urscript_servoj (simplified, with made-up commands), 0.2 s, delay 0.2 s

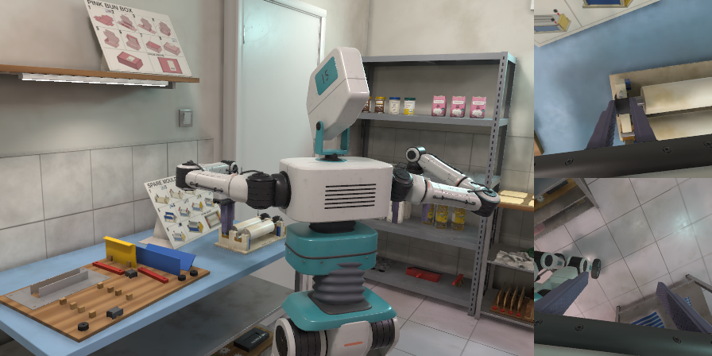R joints -58 68 84 135 99 -115 25, 220 -439 172, 0 0 -100, 0 -100 0, 128. L joints 90 38 -93 82 -89 87 -101, 536 224 82, 0 0 -100, 58 -81 0, 25. Torso joints 379. Base. Camera -1148 631 635, 93 -32 -19, -32 -95 3
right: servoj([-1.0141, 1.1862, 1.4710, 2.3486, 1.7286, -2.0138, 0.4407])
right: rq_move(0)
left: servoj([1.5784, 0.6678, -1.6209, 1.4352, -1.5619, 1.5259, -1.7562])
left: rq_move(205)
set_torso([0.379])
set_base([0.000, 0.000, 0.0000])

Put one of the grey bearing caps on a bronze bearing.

left: servoj([1.5768, 0.6677, -1.6215, 1.4349, -1.5628, 1.5242, -1.7563])
left: rq_move(175)
set_base([0.000, 0.000, 0.0004])
